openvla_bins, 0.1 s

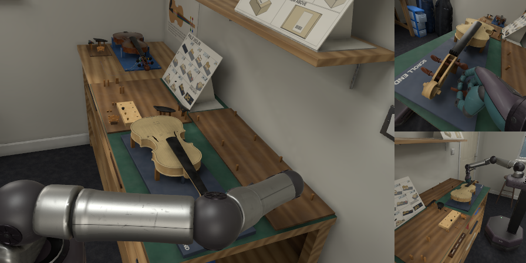R 90 262 1034, -39 87 30, -50 -48 72, 0, tips 17 36 106, 23 52 108, 6 45 63, -10 43 57, -22 42 52. Base. Camera 775, 8 -85 -52

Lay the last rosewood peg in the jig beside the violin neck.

128 129 129 128 128 128 0 128 127 129 128 129 129 128 128 128 128 128 128 128 128 128 128 128 128
